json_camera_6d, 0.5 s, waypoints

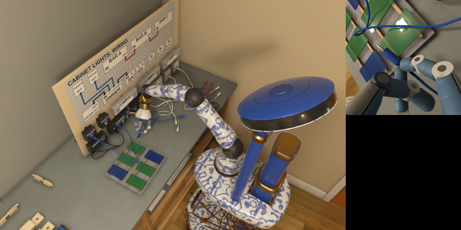R -188 102 1592, -18 95 26, 26 -21 94, 12, tips 0 28 100, 6 0 142, -7 0 142. Base. Camera 1360, 0 -65 -76
{"arm": {"position": [-0.188, 0.102, 1.592], "rotation": [-0.949, -0.235, 0.211, 0.261, -0.208, 0.943], "gripper": 0.012, "thumb": [0.000, 0.028, 0.100], "index": [0.006, 0.000, 0.142], "middle": [-0.007, 0.000, 0.142]}, "base": [0.000, 0.000, 0.000]}

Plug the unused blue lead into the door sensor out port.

{"arm": {"position": [-0.183, 0.090, 1.565], "rotation": [-0.929, -0.290, 0.230, 0.290, -0.183, 0.939], "gripper": 0.012, "thumb": [0.000, 0.028, 0.100], "index": [-0.008, -0.003, 0.132], "middle": [0.005, -0.001, 0.135]}, "base": [0.000, 0.000, 0.000]}
